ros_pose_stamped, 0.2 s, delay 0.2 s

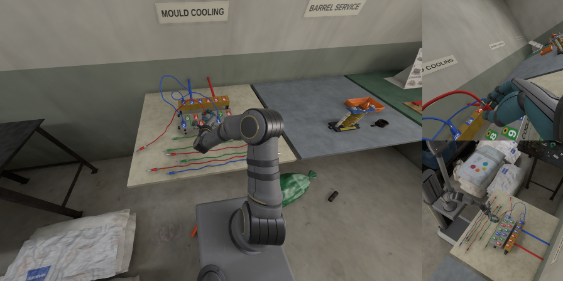R 597 89 178, 95 30 -12, 31 -94 11, 8, tips 11 27 104, 21 47 105, 6 47 104. Base. Head -9 52. Camera 13 147 674, 62 -9 -78, -15 -99 0
pose: {position: {x: 0.5970, y: 0.0890, z: 0.1780}, orientation: {x: -0.733, y: -0.153, z: -0.660, w: 0.065}}
gripper: {position: 0.0079}
thumb: {thumb_x: 0.0108, thumb_y: 0.0268, thumb_z: 0.1041}
index: {index_x: 0.0207, index_y: 0.0471, index_z: 0.1049}
middle: {middle_x: 0.0056, middle_y: 0.0475, middle_z: 0.1044}
base: {forward: 0.0000, left: 0.0000, turn_left: 0.000}
head: {pan: -0.149, tilt: 0.899}

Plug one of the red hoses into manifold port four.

pose: {position: {x: 0.7045, y: 0.0735, z: 0.1730}, orientation: {x: -0.718, y: -0.137, z: -0.678, w: 0.072}}
gripper: {position: 0.0000}
thumb: {thumb_x: 0.0152, thumb_y: 0.0505, thumb_z: 0.0941}
index: {index_x: 0.0177, index_y: 0.0355, index_z: 0.1000}
middle: {middle_x: 0.0046, middle_y: 0.0374, middle_z: 0.0993}
base: {forward: 0.0002, left: -0.0001, turn_left: 0.000}
